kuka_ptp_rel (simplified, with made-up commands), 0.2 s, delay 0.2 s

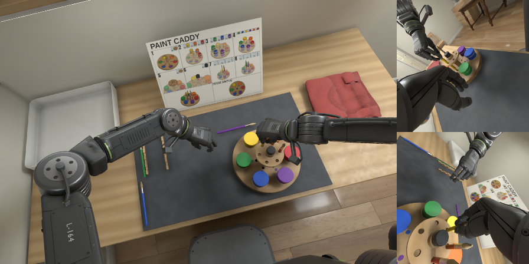R joints 90 65 -123 121 50 -28 26, 439 -196 156, 7 -5 -100, 64 76 1, 0, tips 13 29 105, 20 40 105, 5 42 106, -8 35 51, -18 34 46. L joints 82 21 -113 79 128 -45 -75, 473 0 126, -1 -1 -100, 34 94 -1, 20, tips 12 -23 105, 20 -55 106, 5 -56 105, -8 -34 55, -18 -33 50. Torso joints 790. Base. Camera 195 10 894, 40 0 -91, -22 -97 -9

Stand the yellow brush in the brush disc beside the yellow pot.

R: PTP_REL {A1 -0.09, A2 -0.03, A3 0.02, A4 -0.05, A5 -0.09, A6 0.03, A7 0.05}
L: GRIP(20.0)
